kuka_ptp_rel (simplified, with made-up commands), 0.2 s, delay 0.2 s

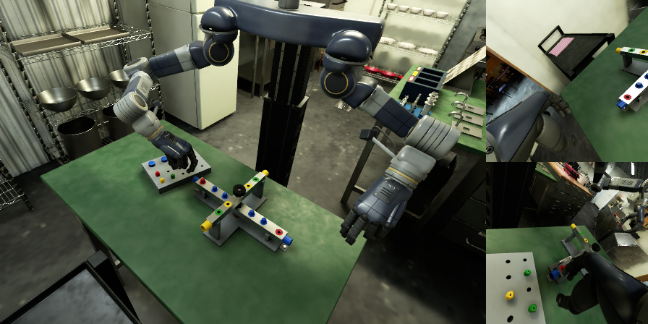R joints 56 69 -88 94 106 -82 -75, 393 -149 956, -1 3 -100, -35 94 3, 35, tips 15 23 125, 24 75 127, 7 71 125, -10 40 66, -21 39 59. L joints 87 68 -66 104 80 -80 -11, 442 378 1059, 0 -1 -100, -94 35 -1, 37, tips 15 -21 125, 23 -72 125, 6 -73 125, -10 -40 66, -21 -39 60. Torso joints 624. Base. Camera 881 302 1527, -69 -33 -64, -48 88 6

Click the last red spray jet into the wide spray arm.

R: PTP_REL {A1 2.97, A2 -0.15, A3 0.26, A4 -2.96, A5 -0.54, A6 -2.74, A7 -5.19}
R: GRIP(33.6)
L: PTP_REL {A1 0.08, A2 -0.02, A3 0.02, A4 0.10, A5 0.02, A6 -0.02, A7 0.01}
